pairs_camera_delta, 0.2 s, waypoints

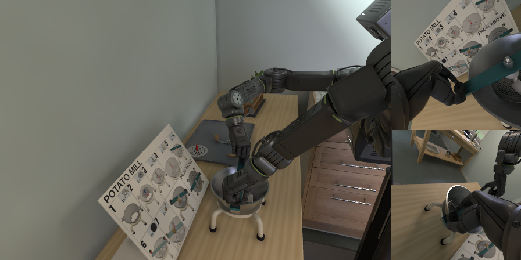R 168 97 861, 7 88 48, 21 45 -87, 13, tips 13 21 105, 13 58 105, 5 36 61, -8 33 55, -18 32 49. L 110 198 682, 7 88 48, 99 -1 -12, 16, tips 12 -17 104, 13 -55 106, 5 -36 61, -9 -34 54, -18 -33 49. Base. Camera 1498, -7 -88 -47

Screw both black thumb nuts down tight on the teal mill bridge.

R: position x=+1 y=+1 z=-1 rotation rx=-0.1 ry=+1.0 rz=+0.8 grip=-2 thumb thumb_x=+0 thumb_y=+2 thumb_z=-1 index index_x=+0 index_y=-2 index_z=+0 middle middle_x=+0 middle_y=+0 middle_z=+1 ring ring_x=+0 ring_y=+0 ring_z=+1 little little_x=+0 little_y=+0 little_z=+1 | L: position x=+2 y=+0 z=+0 rotation rx=-0.4 ry=+1.7 rz=+0.4 grip=-16 thumb thumb_x=+1 thumb_y=-3 thumb_z=-1 index index_x=+1 index_y=+8 index_z=-2 middle middle_x=+0 middle_y=+0 middle_z=+1 ring ring_x=+0 ring_y=+0 ring_z=+1 little little_x=+0 little_y=+0 little_z=+1 | base forward=+0 left=+0 turn_left=+0.0
